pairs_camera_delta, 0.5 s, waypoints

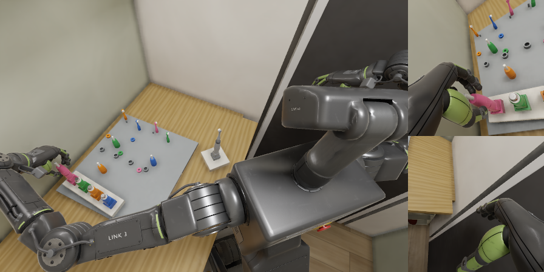R 434 -131 733, -5 58 81, -57 -68 45, 96, tips 15 -12 123, 21 106 124, 4 106 125, -13 107 122, -28 104 102. L -513 114 739, -4 59 81, -18 79 -59, 30, tips 16 -24 124, 23 -69 125, 6 -69 125, -10 -41 62, -22 -39 56. Base. Camera 848, 5 -58 -81

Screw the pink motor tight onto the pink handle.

R: position x=+0 y=+0 z=+1 rotation rx=+0.1 ry=+0.0 rz=+0.0 | L: position x=-2 y=-1 z=+3 rotation rx=+1.5 ry=-21.8 rz=-29.8 thumb thumb_x=+0 thumb_y=+0 thumb_z=+0 index index_x=+0 index_y=+0 index_z=+0 middle middle_x=+0 middle_y=+0 middle_z=+0 ring ring_x=+0 ring_y=+1 ring_z=+4 little little_x=+1 little_y=+0 little_z=+3 | base forward=+0 left=+0 turn_left=+0.0
